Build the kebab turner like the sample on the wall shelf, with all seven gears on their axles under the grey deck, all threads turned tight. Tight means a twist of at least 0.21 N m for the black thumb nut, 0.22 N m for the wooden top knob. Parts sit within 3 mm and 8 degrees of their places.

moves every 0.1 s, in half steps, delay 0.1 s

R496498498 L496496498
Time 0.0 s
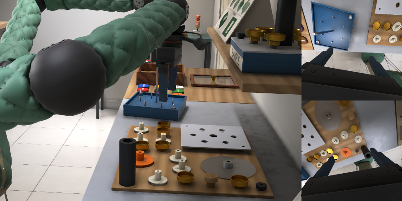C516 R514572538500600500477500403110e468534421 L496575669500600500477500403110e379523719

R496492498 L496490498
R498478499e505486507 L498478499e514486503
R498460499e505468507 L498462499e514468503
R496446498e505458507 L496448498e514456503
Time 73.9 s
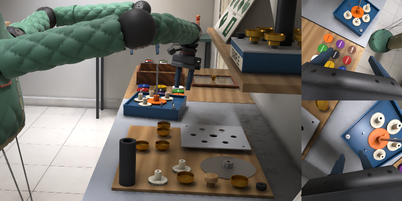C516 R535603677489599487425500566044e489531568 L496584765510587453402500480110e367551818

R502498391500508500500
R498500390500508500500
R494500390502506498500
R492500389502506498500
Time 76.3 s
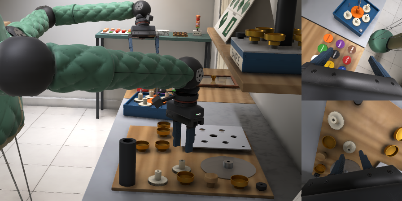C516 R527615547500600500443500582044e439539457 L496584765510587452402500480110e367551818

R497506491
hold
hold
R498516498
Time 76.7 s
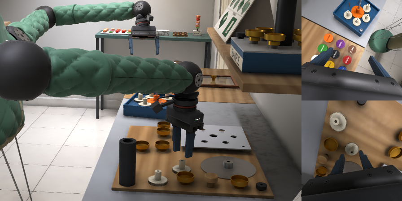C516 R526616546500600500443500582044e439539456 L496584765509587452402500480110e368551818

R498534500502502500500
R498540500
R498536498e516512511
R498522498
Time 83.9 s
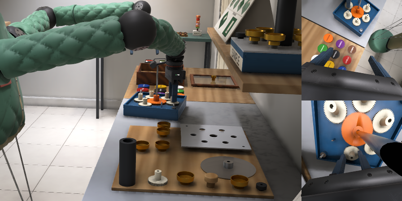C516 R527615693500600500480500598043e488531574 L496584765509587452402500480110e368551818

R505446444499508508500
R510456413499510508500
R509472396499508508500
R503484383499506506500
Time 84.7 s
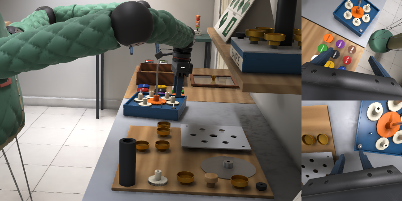C516 R528605656493600500488500599044e484524537 L496584765510587452402500480110e367551818

R485498384498502498500
R485500384
R483500384
R482500388500502500500e468504414
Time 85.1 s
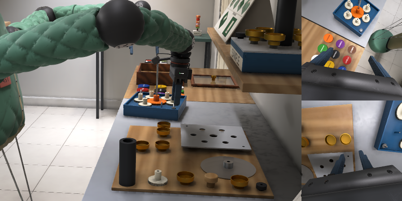C516 R525605632494600499489500599044e478524515 L496584765510587452402500480110e367551818

R480500385e462502413
R480500385500502498500
R481500383
R481500383
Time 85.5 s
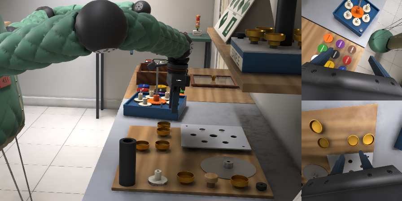C516 R521605608495600500490500600044e467524494 L496584765510587452402500480110e367551818

R482500386500500498500e448510419
R482502386
R481500383
R481502383498502500500
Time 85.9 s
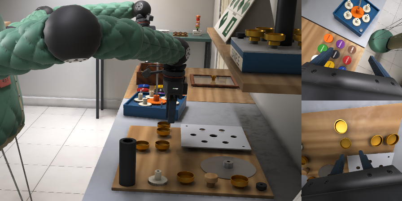C516 R518606584497600500490499600044e454527475 L496584765510587452402500480110e367551818

R481502383498502498500e435518427
R481504383e432518430
R480506387500500498500e432522434
R480508385e431528438
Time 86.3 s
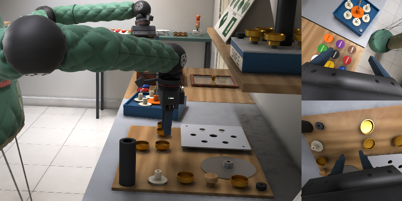C516 R514607560498600500491500600044e438531458 L496584765510587452402500480110e367551818

R482512386500502498500e430530442
R482518388e432534446
R481526394498500498500e437534453
R485532417498500498500
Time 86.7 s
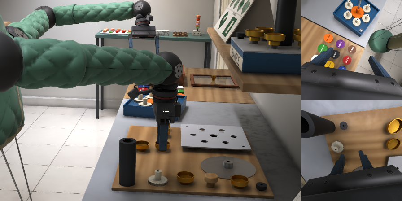C516 R511611537499600500492499600044e421538446 L496584765510587452402500480110e368551818

R490530448
R496518475
hold
R498498498
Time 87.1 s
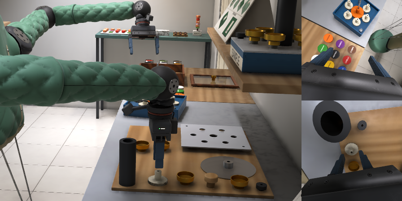C516 R509616527500600500492500600044e417541443 L496584765509587452402500480110e368551818

hold
hold
hold
R498516500
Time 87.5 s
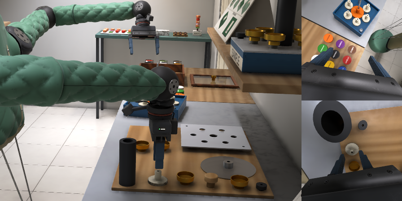C516 R509616527500600500492500600044e417541443 L496584765509587452402500480110e368551818

R500532500500502498500
R498542500
R498536500
R498522498
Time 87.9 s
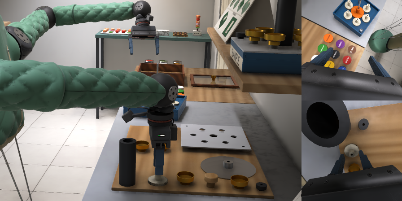C516 R509623527500600500493500600044e418544443 L496584765509587452402500480110e368551818

hold
hold
R496498499
R498498500502500500460
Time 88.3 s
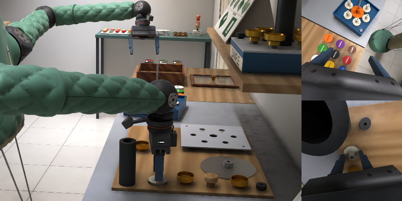C516 R509625527501600500493500600044e418544443 L496584765509587452402500480110e368551818

R498498498502500500460
R498498498500500500460e509492506
R498498500500500500475
R498498500
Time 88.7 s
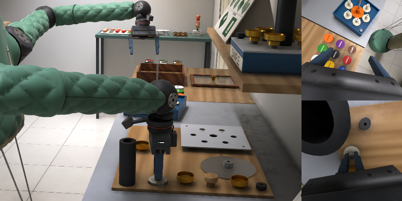C516 R509625527500600500493500600016e418543443 L496584765509587452402500480110e368551818

hold
hold
hold
R497478504500502500500
R498456514500506500500
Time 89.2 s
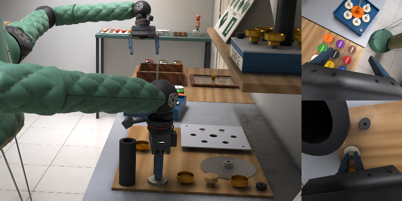C516 R509624527500600500493500600016e418543443 L496584765509587452402500480110e368551818

R501446545500512500500
R502448575500518502500e556464540
R503460596500520502500e572460552
R505470604500518500500e576464557
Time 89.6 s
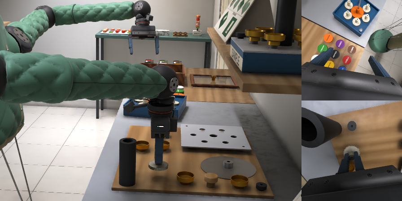C516 R510614539500600500503500600016e427536449 L496584765510587453402500480110e368551818

R503478608500518500500e579470562
R500480609502518500500e578470567
R501484606502516500500
R503486608500516500500
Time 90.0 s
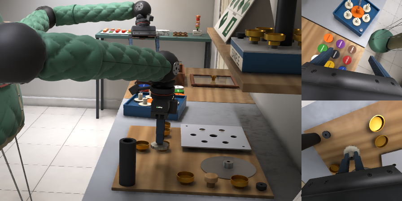C516 R511610562499600500516500599016e441529462 L496584765509587452402500481110e368551818

R503488608500516500500
R501488608502516498500e570476580
R501488608502518498500e567474586
R501488608500518498500
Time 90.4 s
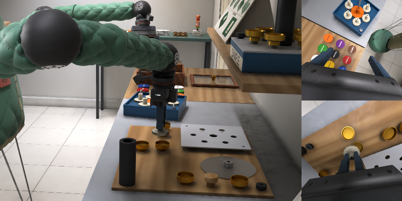C516 R512608585499600500528500596016e455524478 L496584765509587452402500481110e368551818

R502488610500516500500
R502488610500516500500
R503490608500516498500e557486598
R500490609502516498500e554486604
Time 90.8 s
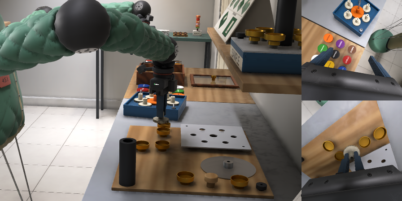C516 R513606608499600500540501592016e467520497 L496584765509587452402500481110e368551818

R500488609502516498500e550488605
R501490606500516498500e546492605
R501490608500518500500e545498611
R503490608500518500500e539498610
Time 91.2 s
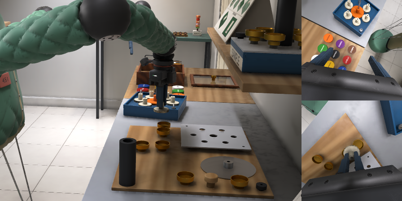C516 R513605631500600499550500586016e476516518 L496584765509587453402500481110e368551818

R502492610502516498500e534498613
R502494610500516498500e530502612
R501496606500518498500e526506612
R501500608500520500500
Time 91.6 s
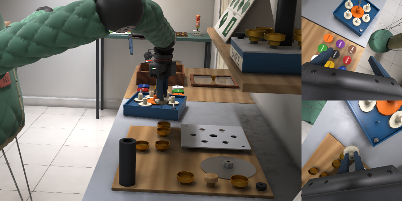C516 R514604655500600499561500579016e482515540 L496584765509587453402500481110e368551818

R501506604500520498500
R502514602500520498500
R502522575502516498500
R500526547502514500500
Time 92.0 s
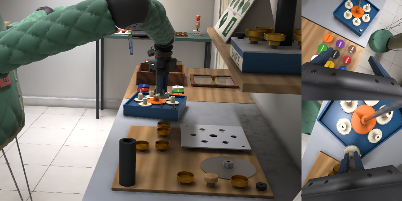C516 R515606677501600499572500570016e484517560 L496584765509587452402500481110e368551818

R499516518
hold
hold
hold
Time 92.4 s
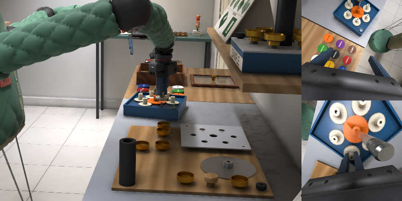C516 R515610681500600500575500567016e485519562 L496584765509587453402500481110e368551818

R498502498
R498508498
R498512498
R498512498500500498500
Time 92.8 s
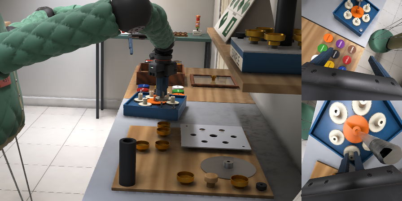C516 R515611681500600499575500567016e485520563 L496584765509587452402500480110e368551818

R498512498
R496510497
R496506497
hold
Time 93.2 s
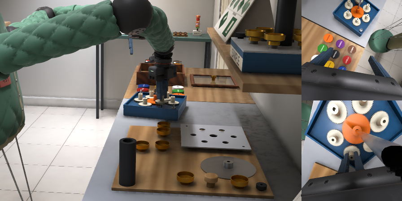C516 R515614681501600499575500567016e486521563 L496584765509587452402500480110e368551818

hold
hold
R498506498
R498514498
R498518498
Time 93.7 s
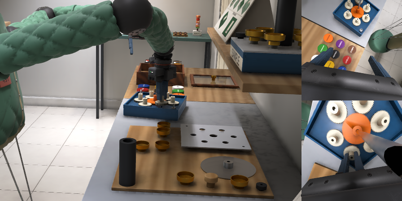C516 R515616681501600500575499567016e486522563 L496584765509587452402500480110e368551818

R498514498
hold
hold
hold
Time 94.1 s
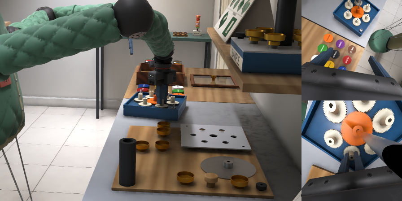C516 R515618681501600500575499567016e486523563 L496584765509587452402500480110e368551818

R498498498500500500522
hold
hold
hold
hold
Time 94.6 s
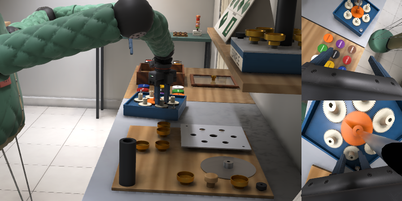C516 R515618681501600500575500567038e486523563 L496584765509587452402500480110e368551818

hold
R496476499500500500540 L508502477504502501500
R497454495500502500540 L522508453506502501500
R503442480500510500540 L538516427508504501500
R506446461500518500540 L549518413510506502500
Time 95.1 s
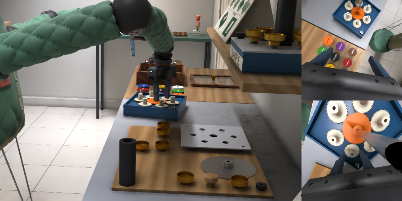C516 R515611679501600499576500564068e485519561 L501586756508589455402500482110e378560818

R513460431500522500521 L554520405512506502500
R517478408500524500500 L558520406512506502500
R520494392500524500500 L558520404512506502500
R520504392500524500500e490498427 L559520402512506500500e632582447
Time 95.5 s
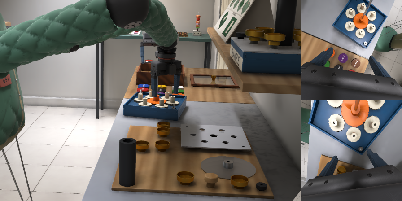C516 R519606662501600499586500551089e482514546 L513592737505593463401499486110e405583811

R519510396500522500500 L556518406512506500500
R517510397500520500500 L554518407510506500500
R519514394500520500500 L550522403510506502500
R519516394500518500500 L547522400512504500500
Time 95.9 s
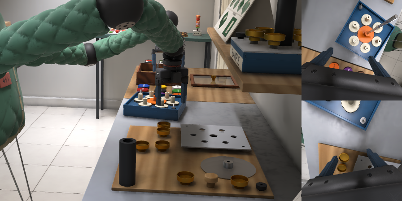C516 R523609640501600500593499537089e478513528 L525596717502595470400500491110e429595799

R519516394498518500500 L541522397512504500500e596518437
R519514396498520500500 L535524396510504500500e587498441
R521514396500520500500 L527524397510506500500e581498440
R521514398500518500500 L519524396510506500500e577494440
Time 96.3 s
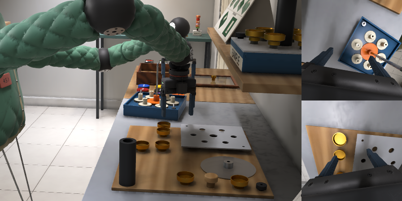C516 R528613618501600499597500524089e473515512 L533602696501598478400500494110e447596787

R525514395500520500500 L514526391510504500500e575498435
R527510397500520500500 L511528392510504500500e574500431
R533508398498520500500 L510530392510506500500e572490431
R538504401498518500500 L511528394510506500500e570486428
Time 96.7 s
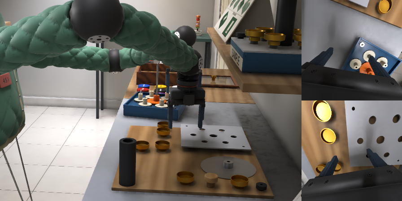C516 R534616597500600499600500509089e467517498 L536609673500599486400500498110e462594774

R545500408500518500500 L515526395510504500500e570498418
R548500417500518500500 L521528394512506500500e573490411
R540508440500514498500 L535522398512506500500e574476405
R524516463500510498500 L545516408511506498500e568476404
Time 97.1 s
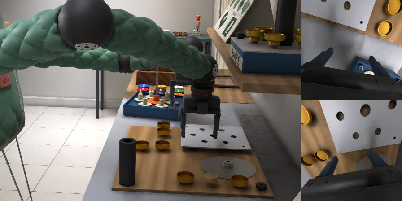C516 R544618580500600499600500497089e464520491 L542615652499600495400499502110e476589758

R509510483 L540518430509506497500
R501502492 L528522452508506499500
R494494501 L498496502500500500500
hold
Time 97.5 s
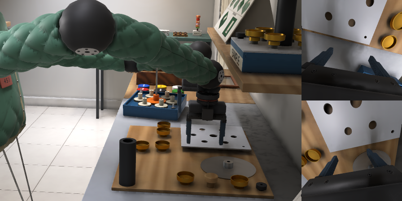C516 R546620578500600499600500495089e463521490 L546616645500600497400500504110e480588751

hold
hold
R498498498
L500496500
L506496503
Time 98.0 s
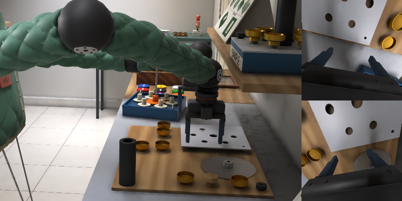C516 R545619578501600499600499495089e463521490 L546616645500600497400500504110e481588751

L511496508
L515498510
hold
hold
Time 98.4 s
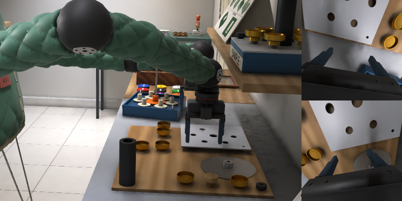C516 R545619578501600499600499495089e464521490 L548616646499600497400500504110e481588751

hold
hold
hold
Le504480499
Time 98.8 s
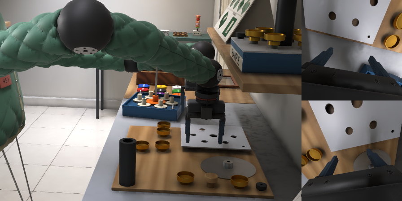C516 R545619578501600499600499495089e464521490 L548616646499600497400500504110e481588751

Le506452503
Le505440505
Le506444499
Le504442501
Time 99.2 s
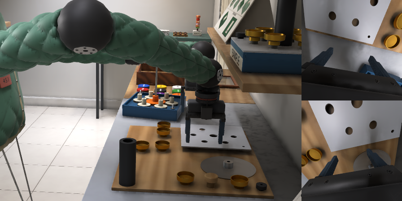C516 R545619578501600499600499495089e464521490 L548616646499600497400500504110e481576754

Re511510510 Le505438497
Re511512510 Le505440495
Le503442492
Le504446490
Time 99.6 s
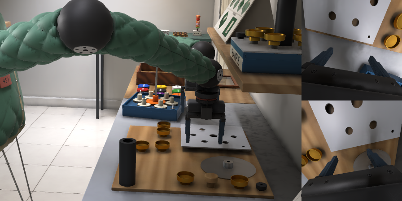C516 R545619578501600499600499495089e464521490 L548616646499600497400500504110e480562755

Le504444487
Le505440483
Le503442482
L498496498e503446480
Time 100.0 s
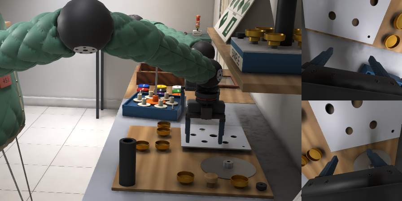C516 R545619578500600499600499495089e464521490 L548616646499600497400500504110e479548754

Le504446476
Le505446472
Le503442470
Le503452472
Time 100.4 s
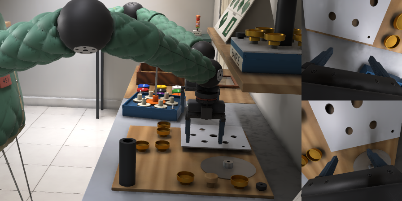C516 R545619578501600499600499495089e464521490 L548616646499600497400500504110e478534750

hold
hold
hold
hold
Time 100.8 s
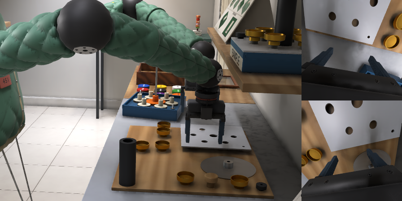C516 R545619578501600499600499495089e464521490 L548616646499600497400500504110e478530749

hold
R498498500502500500521 L498502488502502498500
R500498500 L500506476
L501512472504502499500
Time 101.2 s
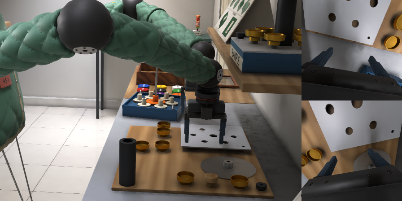C516 R546619578500600500600500495110e464521490 L548617644500600498400500505110e479531747

L501514480e522508463
L500510490
L498500498
L496496501500500500500
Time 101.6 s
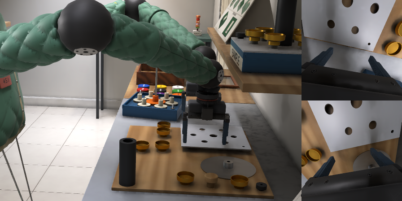C516 R546620578500600500600500495110e464521490 L549620641500600500400500505110e481530744

hold
R498500500 L498500500
R498506498 L500506500502500500500
R500514498 L500514500
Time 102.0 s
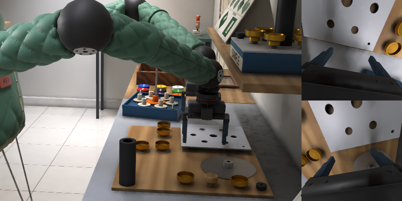C516 R546620578500600500600500495110e464522490 L549620641500600500400500505110e481531743

R500522498 L498522500
R498526500 L498526500
R497520504 L498520498
R497512506 L499512496
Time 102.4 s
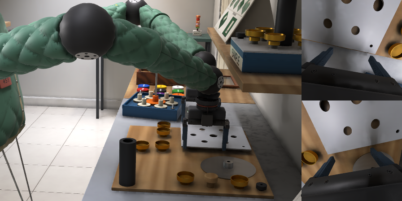C516 R546625578500600500600500495110e465524490 L549625641500600501400500505110e482533743

R499504508 L497504491
R498500510 L496500489
R498498512 L496496487
R498496512 L498496489
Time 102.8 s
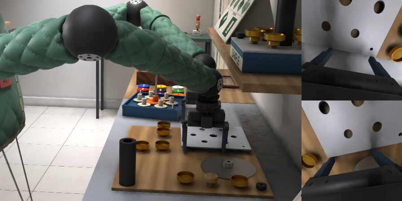C516 R546626579500600500600500495110e466524492 L549626639500600501400500505110e483534741

R498496512502500500500 L498496489
hold
hold
R498482512 L498480489e506498487
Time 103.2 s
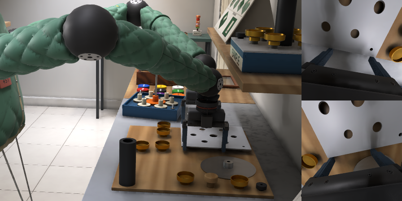C516 R546626579500600499600500495110e466524492 L549626639500600502400500505110e483534741

R496464513 L495464491
R482450521502502500500 L486450498496502499500
R467444531502504500500 L470446507496504499500
R448444546504504499500 L456444523496504499500
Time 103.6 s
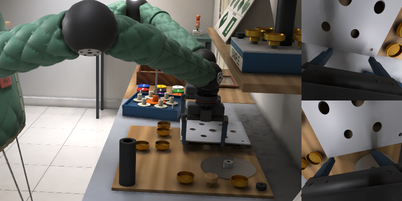C516 R543619581499600498600500494110e465520492 L547619641500600502400499506110e481530744

R435446560504504499500 L442448535496504499500e468484547
R432450570504504499500 L438450545496504499500e463484553
R435446574504504501500 L441448551496504499500e458490560
R441444577504504501500 L447444552496504501500e456494560
